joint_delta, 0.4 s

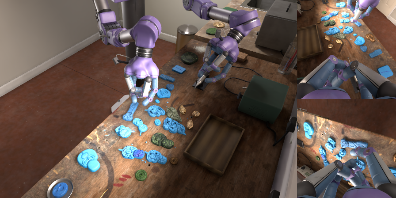R joints 38 4 82 31 -129 -45, 724 -378 66, 26 -32 -91, 14 95 -29, 0, tips 0 36 116, 30 0 179, 0 30 179, 19 0 138. L joints 56 -12 44 75 -109 95, 759 -82 104, 2 -74 -67, -69 -50 53, 0, tips 0 -36 117, -18 0 138, 0 -30 179, -30 0 179. Camera 1265 -659 660, -62 38 -69, 52 85 0

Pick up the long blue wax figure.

R492514507511503498500t500499506i500500499m500500499r506500489 Lt500502504i494501489m500500500r500500500
